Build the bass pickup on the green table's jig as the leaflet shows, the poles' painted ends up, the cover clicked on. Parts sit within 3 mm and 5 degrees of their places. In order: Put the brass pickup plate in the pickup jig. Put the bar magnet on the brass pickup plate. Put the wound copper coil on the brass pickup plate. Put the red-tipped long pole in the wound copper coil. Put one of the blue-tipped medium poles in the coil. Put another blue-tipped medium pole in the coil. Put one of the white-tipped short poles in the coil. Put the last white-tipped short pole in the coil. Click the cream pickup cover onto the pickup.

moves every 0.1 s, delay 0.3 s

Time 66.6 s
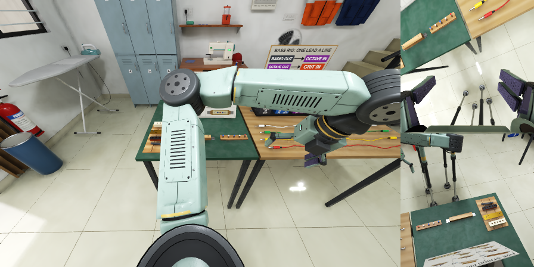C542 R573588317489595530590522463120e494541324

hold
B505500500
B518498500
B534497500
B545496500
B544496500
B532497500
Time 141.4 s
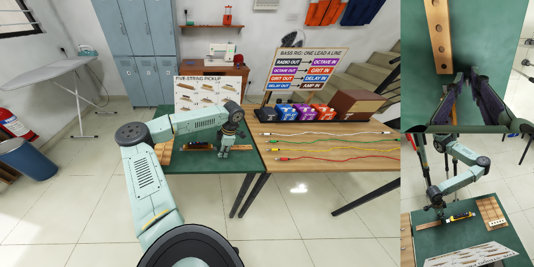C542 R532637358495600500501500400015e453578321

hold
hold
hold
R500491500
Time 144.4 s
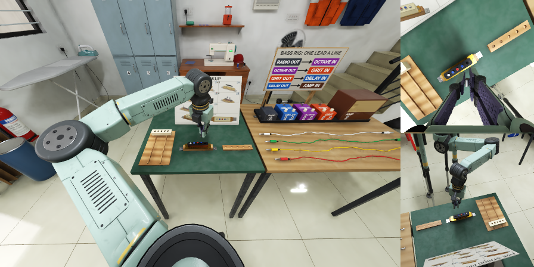C542 R507606365510598517586500448009e431561298

R501504501517501489500
R500504501518501489500
R500503501517500490500
R501504501517500489500
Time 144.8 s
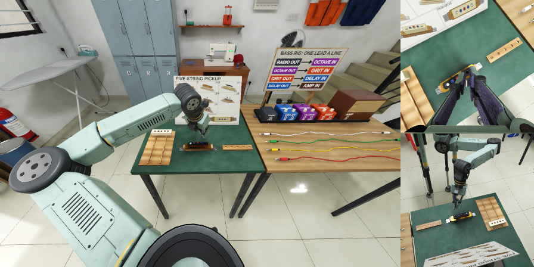C542 R507607365524588540586500449009e422571287

R501504501517500489500
R500504501518500489500
R500503501518500490500
R501503500517500490500
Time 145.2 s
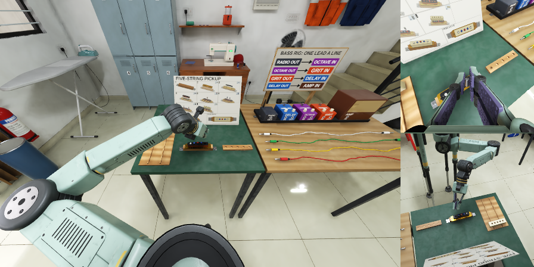C542 R507609366538569562585500448009e415590272

R501503500517500489500
R501503500517500489500
R500503501517500489500
R500503501517500490500
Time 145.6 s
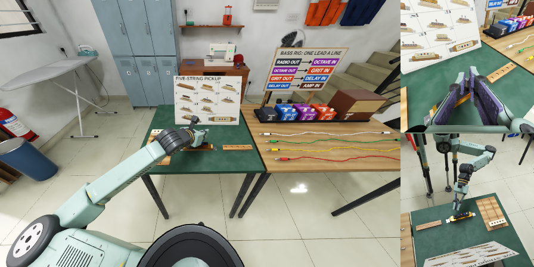C542 R508610366546545576585500448009e416612259

R500504500516500491500
R500506500513500492500
R500509500509500494500
R500516500
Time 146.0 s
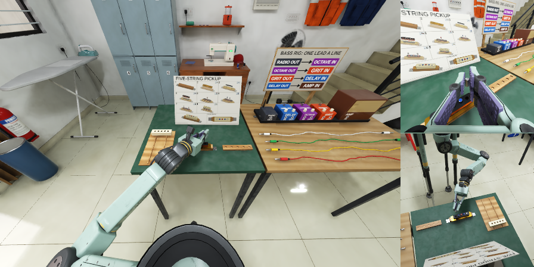C542 R508611366551518584585500448009e425632246

R500521500
R500520500
R500517500
R500510500
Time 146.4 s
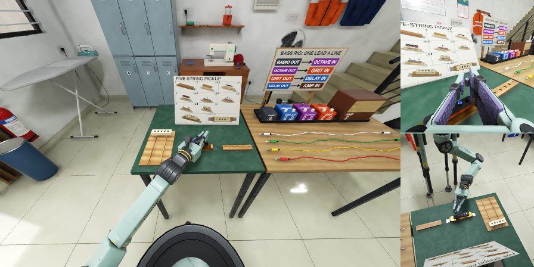C542 R508615366552505585586500448009e429638241

hold
hold
R500500500
hold
